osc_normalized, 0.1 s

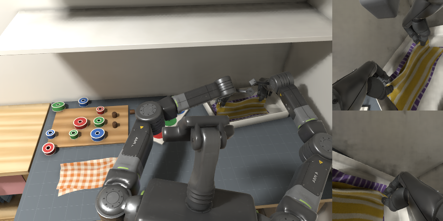R 802 -233 60, 14 2 -99, 98 13 14, 0, tips 14 30 124, 20 45 124, 5 45 125, -13 47 122, -28 49 110. L 727 -66 60, 14 0 -99, -99 1 -14, 0, tips 16 -34 124, 22 -47 125, 4 -48 125, -12 -47 122, -28 -49 109. Base. Camera -252 17 855, 73 13 -67, 19 -98 1

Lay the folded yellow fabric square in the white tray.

[0.036, 0.016, -0.029, 0.000, 0.000, 0.000, 1.00, 0.000, 0.000, 0.000, 0.000, 0.000, 0.000, 0.000, 0.000, 0.000, 0.000, 0.000, 0.000, 0.000, 0.000, 0.000, 0.028, 0.013, -0.026, 0.000, 0.000, 0.000, 0.99, 0.000, 0.000, 0.000, 0.000, 0.000, 0.000, 0.000, 0.000, 0.000, 0.000, 0.000, 0.000, 0.000, 0.000, 0.000, 0.000, 0.000, 0.000]
